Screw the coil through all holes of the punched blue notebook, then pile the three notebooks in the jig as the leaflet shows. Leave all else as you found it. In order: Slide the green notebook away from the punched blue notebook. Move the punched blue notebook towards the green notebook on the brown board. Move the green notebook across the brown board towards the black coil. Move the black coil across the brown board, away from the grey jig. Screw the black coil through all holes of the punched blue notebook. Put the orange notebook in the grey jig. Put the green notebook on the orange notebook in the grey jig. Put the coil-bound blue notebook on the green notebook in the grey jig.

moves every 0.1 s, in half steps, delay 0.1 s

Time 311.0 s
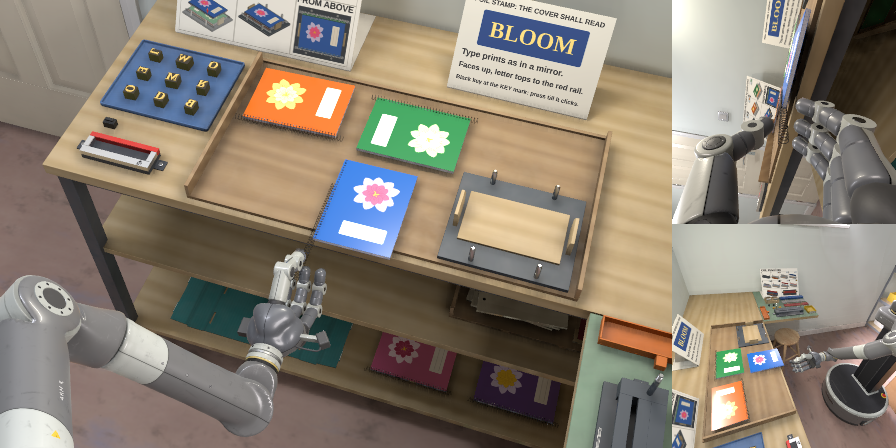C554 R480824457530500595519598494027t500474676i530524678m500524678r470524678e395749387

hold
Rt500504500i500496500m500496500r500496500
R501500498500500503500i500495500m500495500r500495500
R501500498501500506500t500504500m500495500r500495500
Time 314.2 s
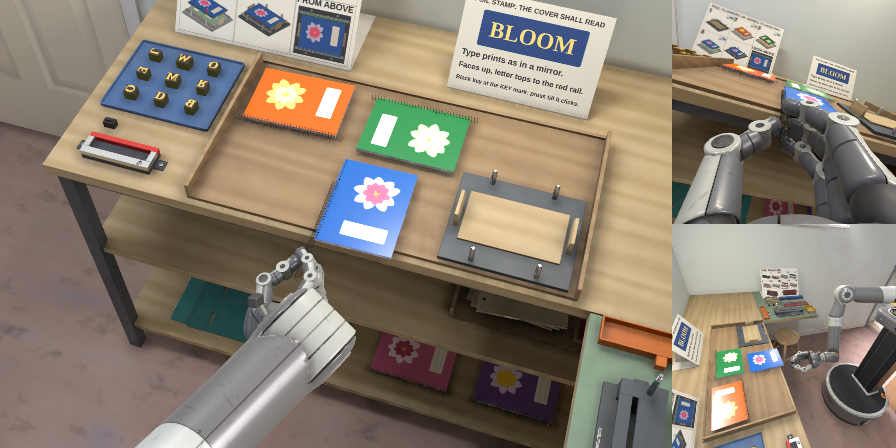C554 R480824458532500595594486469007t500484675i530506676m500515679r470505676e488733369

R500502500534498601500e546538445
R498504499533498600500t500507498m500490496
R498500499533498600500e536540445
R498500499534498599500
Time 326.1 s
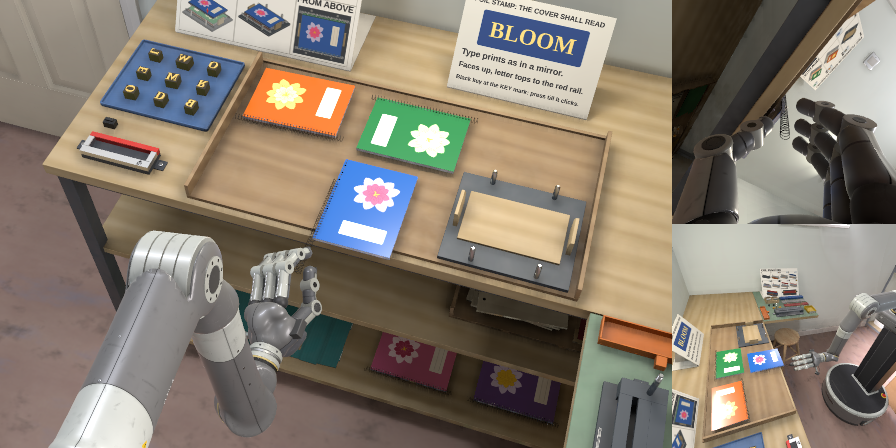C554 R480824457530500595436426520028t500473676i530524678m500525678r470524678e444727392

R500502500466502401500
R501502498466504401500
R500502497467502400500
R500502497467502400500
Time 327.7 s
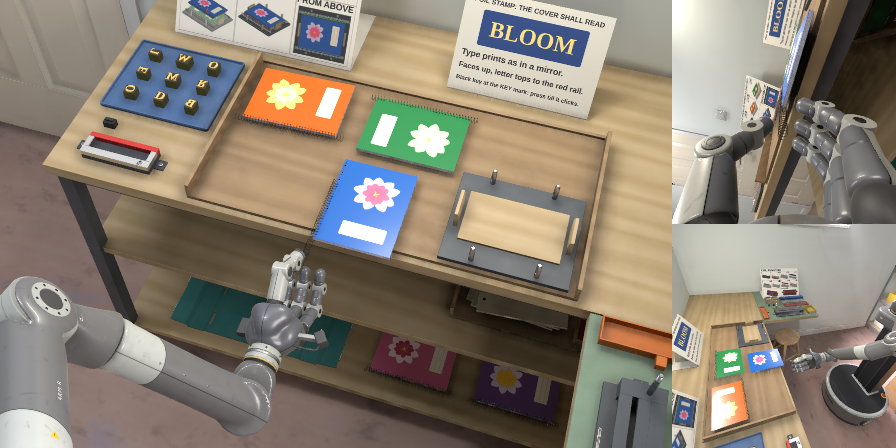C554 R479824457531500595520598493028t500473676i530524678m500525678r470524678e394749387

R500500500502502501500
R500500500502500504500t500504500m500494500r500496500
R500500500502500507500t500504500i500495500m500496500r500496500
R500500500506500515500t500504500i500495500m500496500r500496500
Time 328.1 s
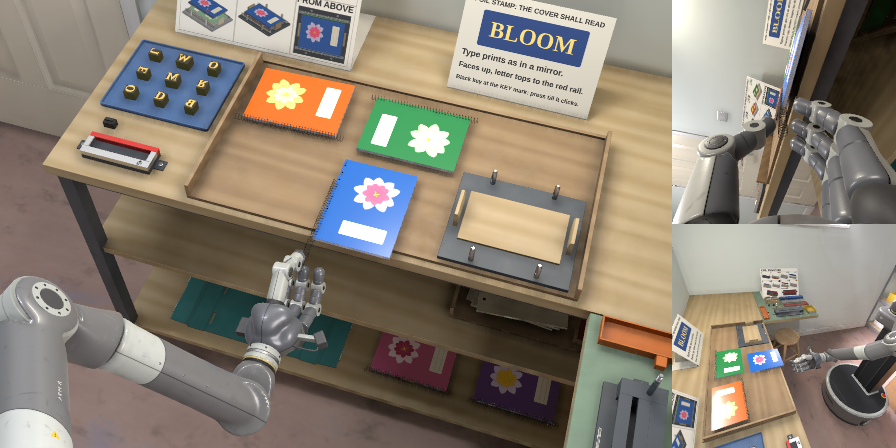C554 R479824457531500595518598494019t500477675i530520678m500519678r470521678e394749387

R500500500509500527500t500504500i500495500m500495500r500496500
R502500501518500558500t500504500i500495500m500495500r500496500
R502500501528500586500t500504500i500495500m500495500r500496500e546466519
R502500501534500599500t500499500i500495500m500499500r500496500
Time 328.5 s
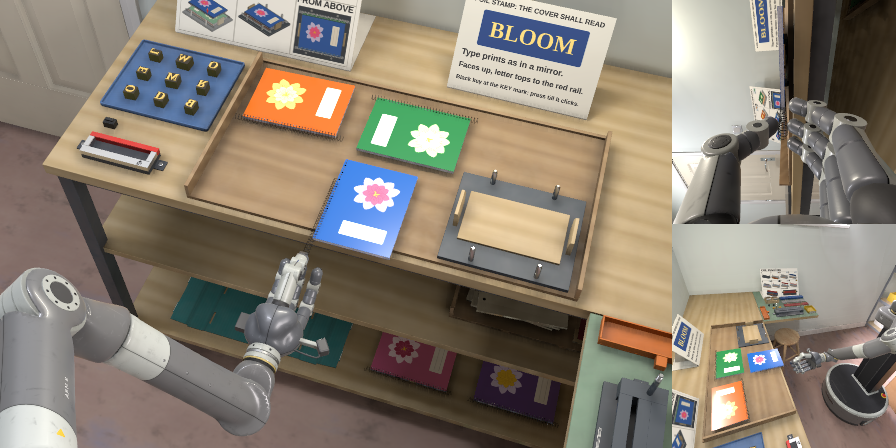C554 R479824457531500595484599505010t500481676i530514678m500515678r470516678e397746388

R502500501534500601500i500495500r500496500
R500500500533498600500i500495500m500500499r500496500e564464515
R500498500533498600500i500496500r500495500
R502498501534498601500r500495500
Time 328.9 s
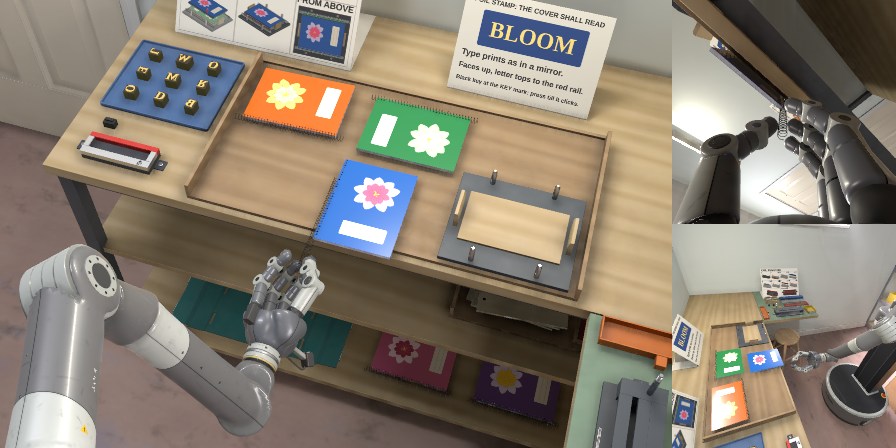C554 R479825457532500595421555526011t500479676i530509678m500514678r470512678e410738392

R500500503533498600500i500499500r500501500
R502500501533498600500t500504499i500498499m500498499r500500499
R500500500533500600500t500508498i500497499m500496499r500498499e585470499
R500500500533500600500t500510497i500496498m500495499r500496499
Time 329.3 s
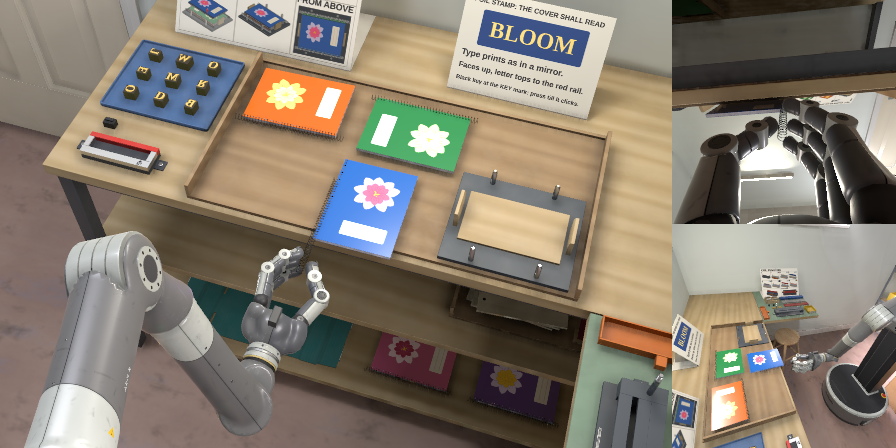C554 R480825457532500595408477531010t500480675i530506678m500514678r470510677e426731394

R502498501534498601500t500508497r500497499
R502498501536498600500i500497499m500493498r500497499
R503502500534498599500m500491497
R500500500533496600500
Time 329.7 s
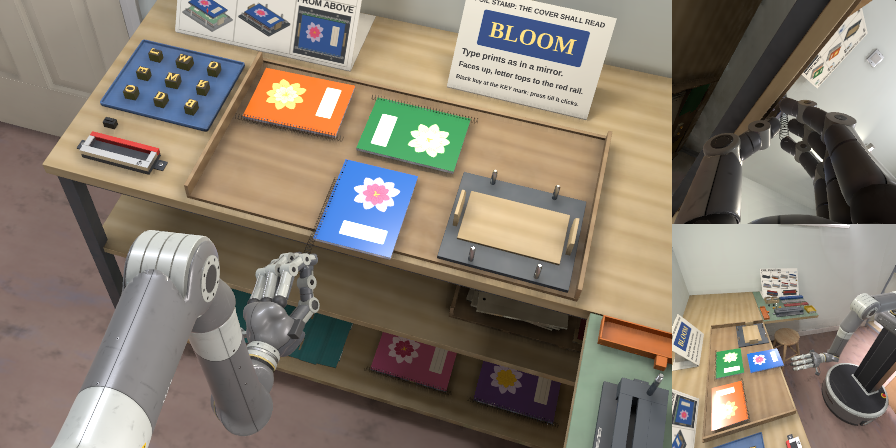C554 R480824457532500595453413516008t500484675i530503676m500515678r470506676e445727391

R500500500534498601500i500499500e581496472
R500502500534498601500t500506498
R500502500533498600500
R501504498533498600500e573510463
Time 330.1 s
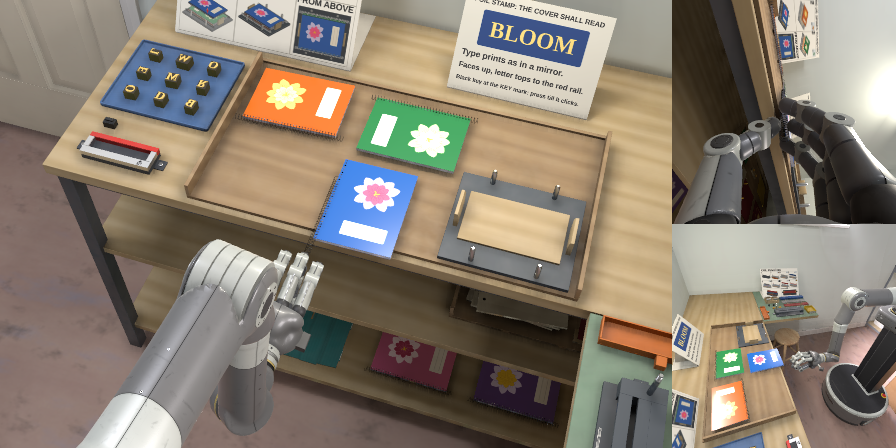C554 R479824458532500595528405490007t500484675i530502676m500515678r470505676e464726385

R501502498534498601500
R500502500534496601500
R500500500534498599500e567520451
R498502499534498599500
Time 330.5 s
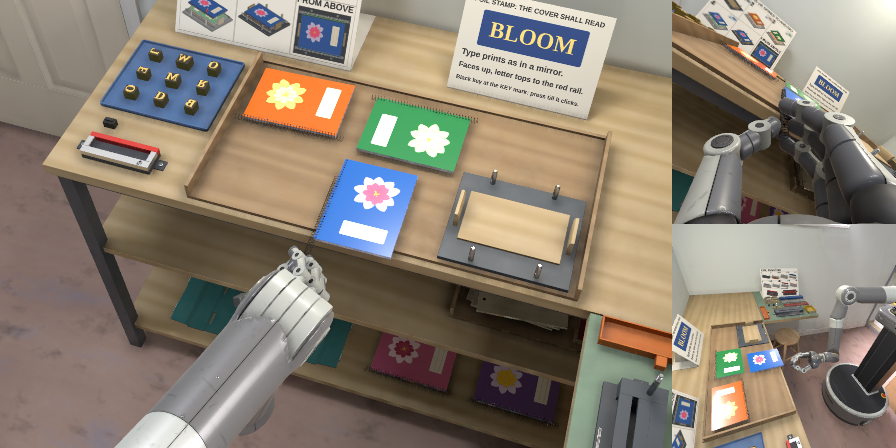C554 R480824458532500595585456471007t500484675i530502676m500515678r470505676e480730376

R498502499534498601500e555530449
R501502498534498601500
R500502500534496601500
R500502500534496599500e544536445
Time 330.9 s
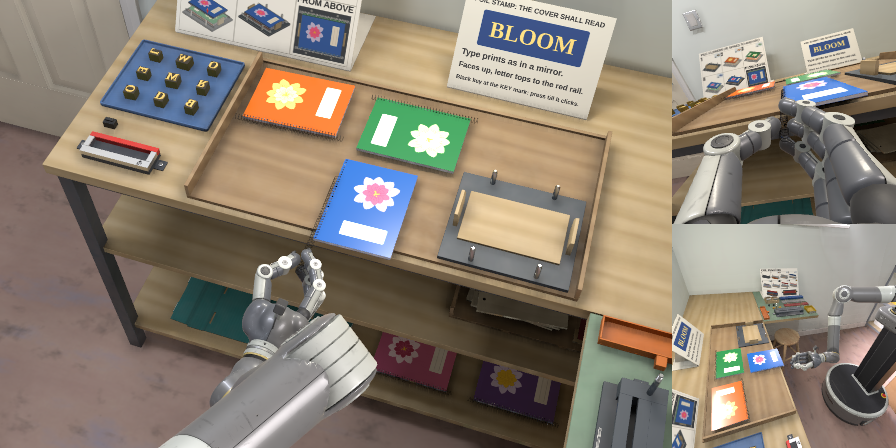C554 R480824458532500595588537470007t500484675i530502676m500515678r470505676e493736365

R498502499534498599500
R498502499533498600500e534546441
R501500498531498593500
R501500498521498557500e515522468
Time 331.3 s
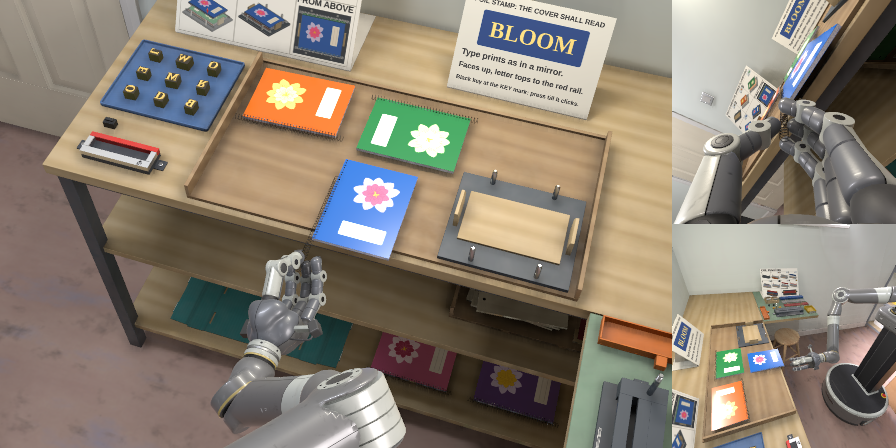C554 R480824458532500595536592488007t500484675i530502676m500515678r470505676e502746352

hold
hold
hold
Rt500504499m500493498
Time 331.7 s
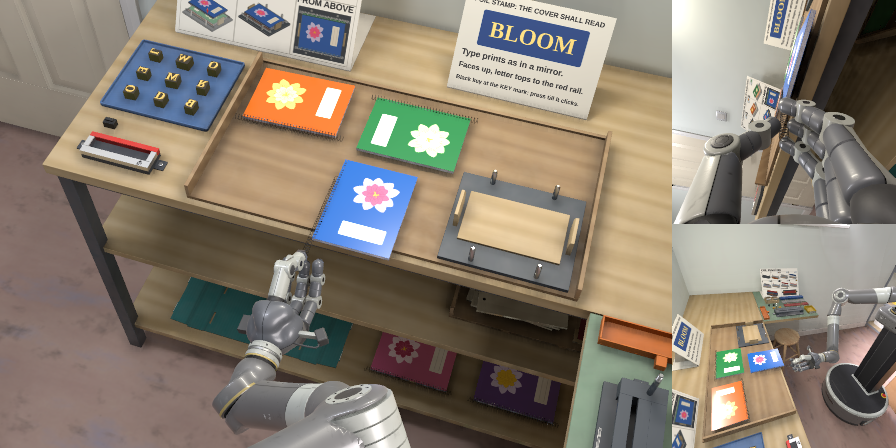C554 R480824458531500595520598494007t500484675i530502676m500515678r470505676e504749348

R499500502498500499500t500501499m500498499
R499500502498500496500t500499500i500501500m500501500r500501500
R498500499498500493500t500498500i500503500m500502500r500503500
R498500499496500486500t500497500i500504500m500503500r500504500
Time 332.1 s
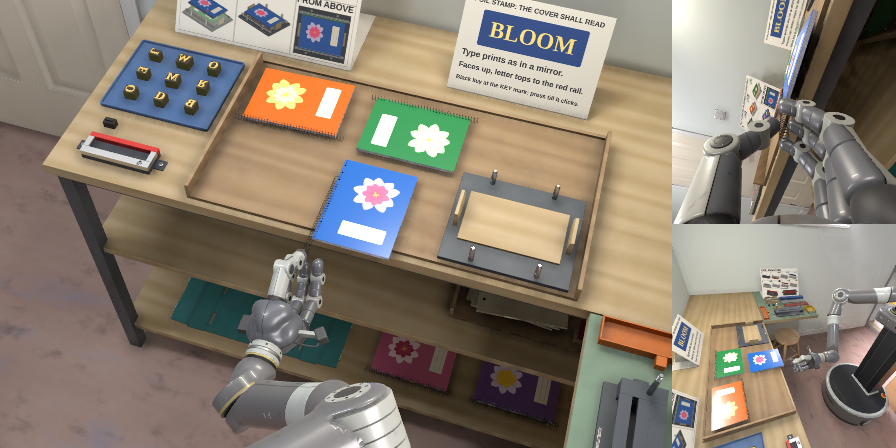C554 R480824458531500595523597493010t500482675i530502676m500516678r470505676e504749348

R500500500491500473500t500496500i500505500m500504500r500505500
R500502500479500443500t500490500i500519501m500509500r500515501
R500500500472500414500i500518502m500507500r500515502e472460552
R498500499467500403500t500494501i500516502r500513502
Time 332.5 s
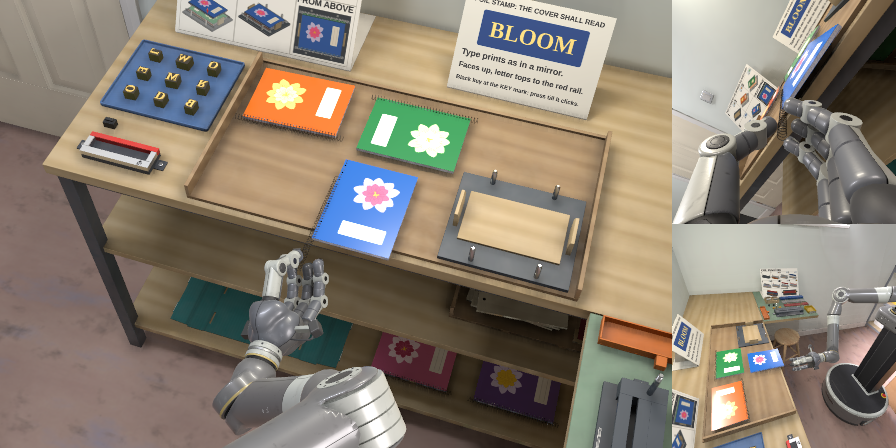C554 R480825458531500595553583483022t500476675i530513677m500522678r470514677e502745352

R500500500466502399500t500499501e457458560
R500500500466502399500
R499498502466502399500t500501500e446466559
R500500500466502399500r500501500
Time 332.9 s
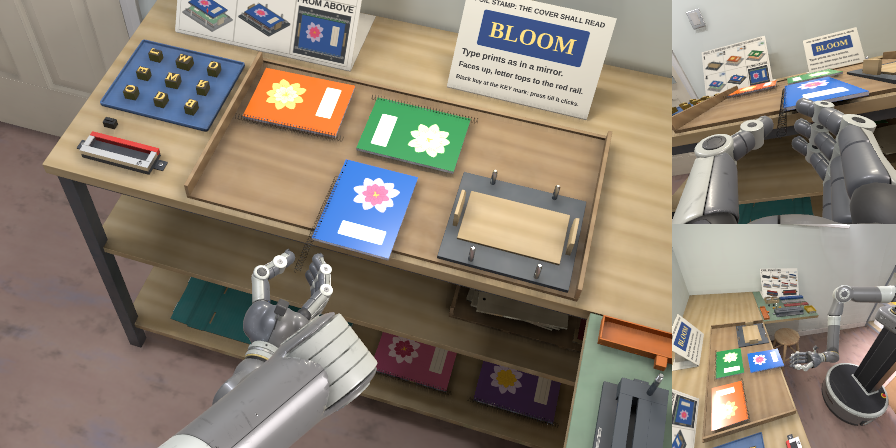C554 R480825458531500595594516470028t500473676i530524678m500525678r470524678e493736365

R498500499467502400500
R498500499467502400500e437476550
R500500500466502399500
R499498502467502400500e426480548
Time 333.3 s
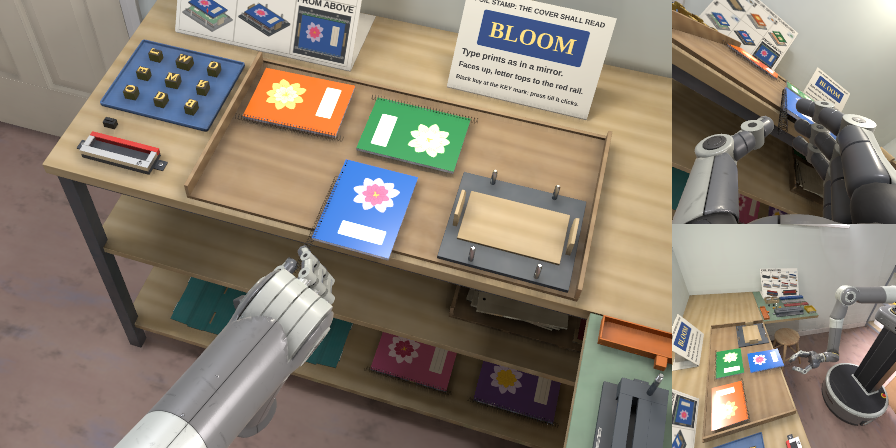C554 R480825457531500595575438476027t500474676i530524678m500525678r470524678e480730376

R498500499466502401500
R497500500466502401500
R500502500467502400500
R500500500466502399500
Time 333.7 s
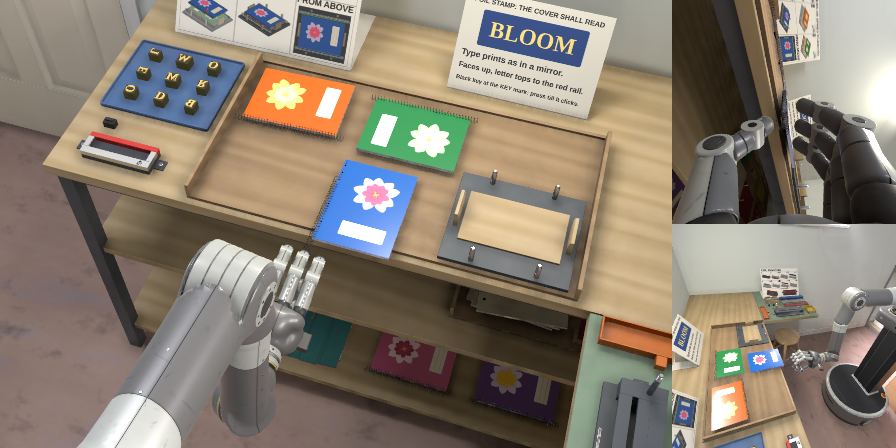C554 R479824457531500595509400497027t500474676i530524678m500525678r470525678e463726385

R498500499466502399500e410504530
R498500499467502400500
R498502499467502400500
R498502499466504401500
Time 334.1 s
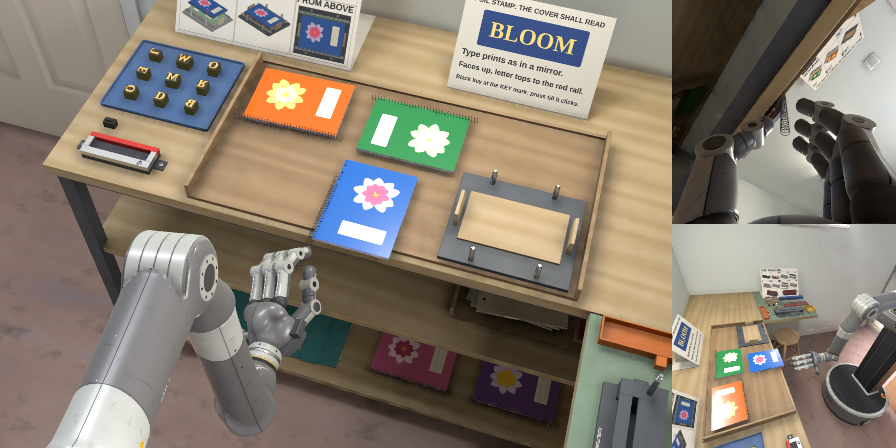C554 R479824457530500595436426520027t500474676i530524678m500525678r470525678e445727392

R498500499467504400500
R498502499467502400500
R500502497466502401500
R501500498467502400500
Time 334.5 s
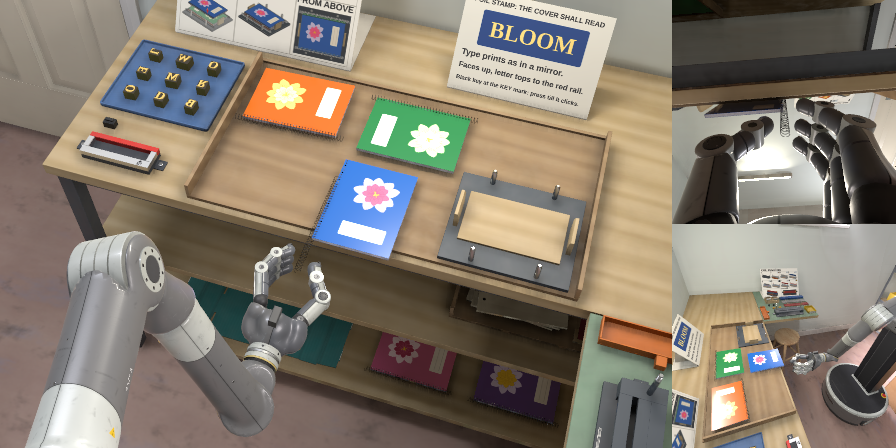C554 R479824457531500595405498531027t500474676i530524678m500525678r470525678e427731394

R500500497467502400500
R498502499466502399500
R498502499467504400500
R498502499467502400500e438534484
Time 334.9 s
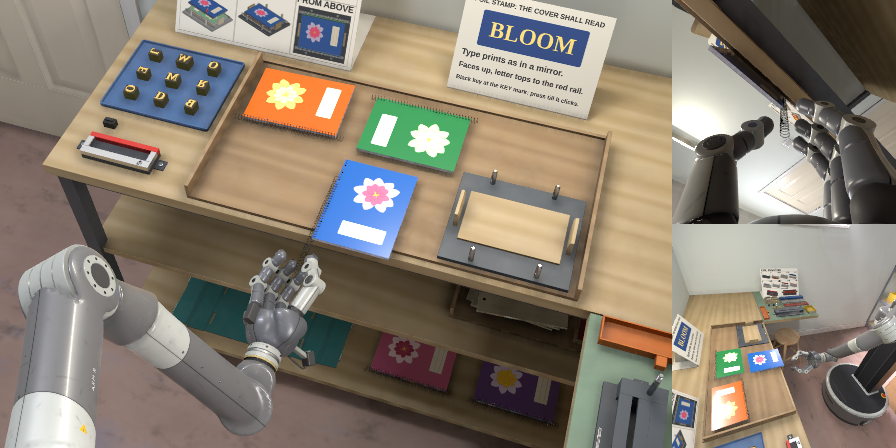C554 R479824457531500595434572521027t500474676i530524678m500525678r470525678e410738392

R500502497466502401500
R500502497466502401500
R500502497469502407500e455536480
R500502497480502441500
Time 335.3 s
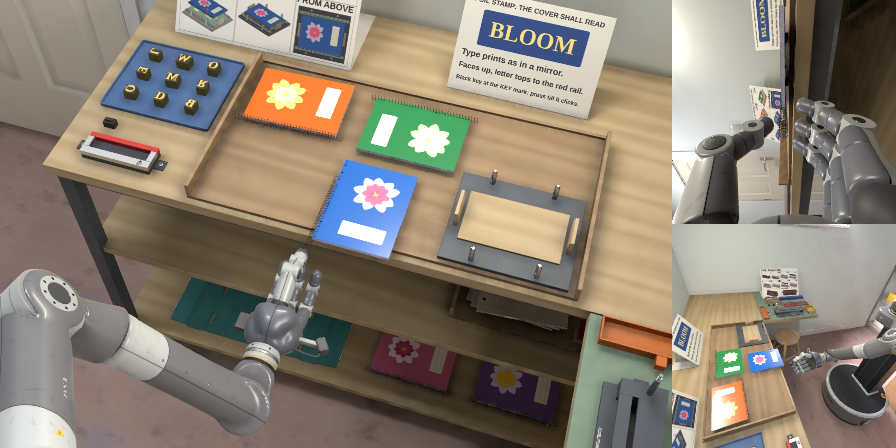C554 R479824457531500595503600499027t500474676i530524678m500525678r470525678e397746388

hold
R500500500
hold
R500500500500500500500
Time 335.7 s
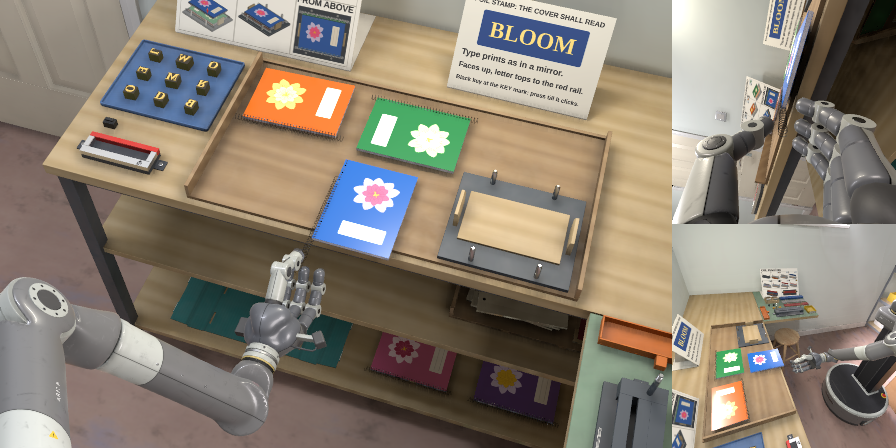C554 R479824457532500595520598493027t500474676i530524678m500525678r470525678e393749386

hold
Rt500505500i500495500m500495500r500495500
hold
R500500500502500504500t500505500i500495500m500495500r500495500
R500500500502500507500t500505500i500495500m500494500r500495500
R500500500504500511500t500505500i500495500m500495500r500495500
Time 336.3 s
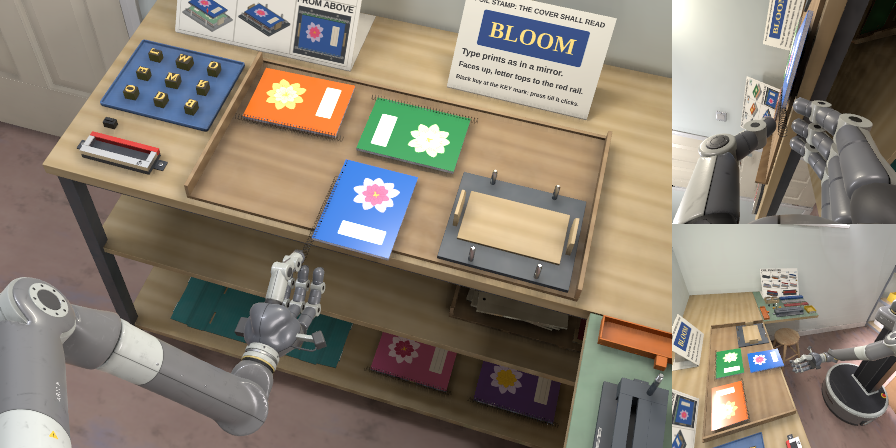C554 R479824457532500595519598494019t500478676i530520678m500520678r470520678e394749386

R500500500506500518500t500505500i500495500m500494500r500495500
R500500500513500541500t500505500i500494500m500494500r500495500
R500500500524500573500t500501500i500494500m500498500r500495500e538470517
R503500500532500595500i500494500m500500499r500495500
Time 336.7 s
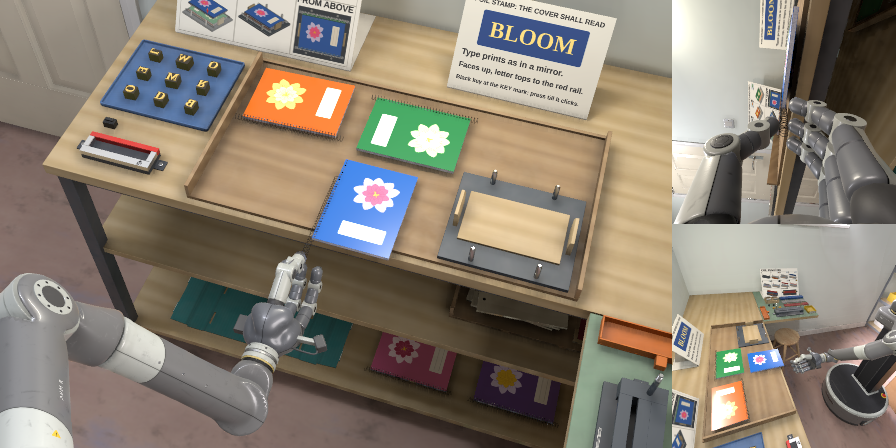C554 R479825457532500595501600500010t500482676i530514678m500515679r470515678e396747388

R502500501536500600500i500494500r500495500
R502500501536498600500t500500499r500495500e563466517
R502498501534498601500t500505498i500499499m500495499r500499499
R502500501533498600500t500508497i500499498m500494498r500499498
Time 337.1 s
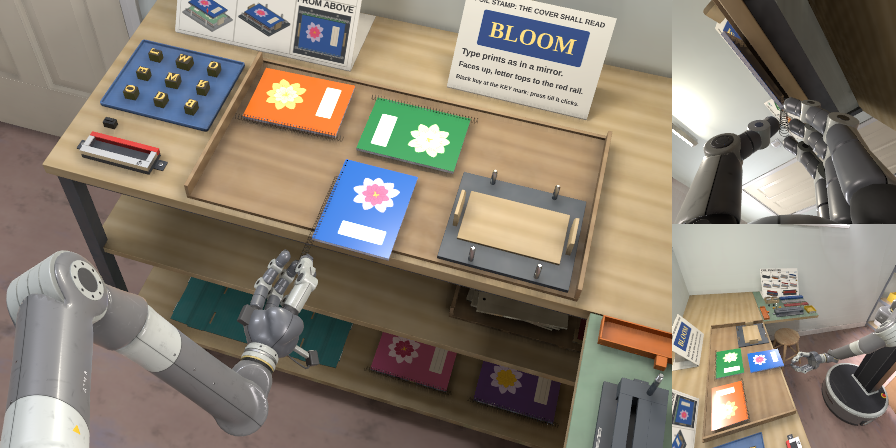C554 R479825457532499595433571523011t500482676i530508679m500516678r470509678e408739392

R500500500533498600500t500511496i500498498m500492498r500498498
R500500500534498601500e580470505
R502500501536500600500
R502498501534500599500t500508497m500491497
